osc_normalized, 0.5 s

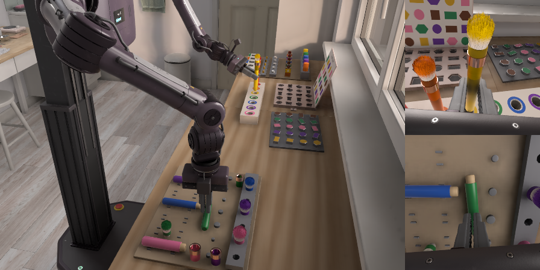R 469 -343 52, 0 0 -100, 100 9 0, 3. L 515 470 116, 89 -19 -42, -21 -98 0, 15. Base. Camera 626 -1067 692, -19 85 -50, 98 22 0

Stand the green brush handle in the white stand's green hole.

[0.013, 0.025, -0.066, 0.000, 0.000, 0.000, 0.88, 0.000, 0.000, 0.000, 0.000, 0.000, 0.000, 1.00, 0.000, 0.000, 0.000]
